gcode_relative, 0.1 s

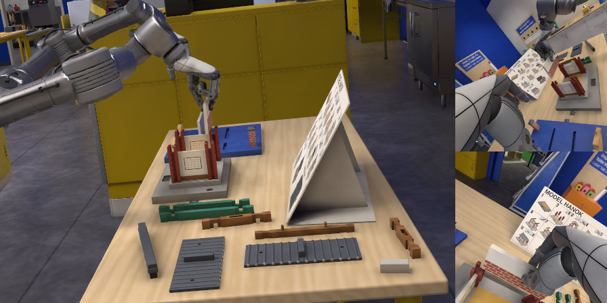R 682 63 195, 0 10 -100, 99 -13 -1, 0, tips 17 40 134, 18 58 136, 7 49 68, -11 47 60. L 597 421 240, 16 -23 -96, -56 78 -28, 68, tips 9 7 134, 16 -109 135, 7 -47 80, -11 -44 71. Base. Camera 724 -1599 536, 0 96 -27, 99 -3 -11

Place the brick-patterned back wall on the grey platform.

T1 G91 G1 X0.6 Y0.0 Z-4.4 A-0.2 B-0.2 C0.2 S0.0
T2 G91 G1 X0.0 Y0.0 Z0.0 A0.0 B0.0 C0.0 S68.5
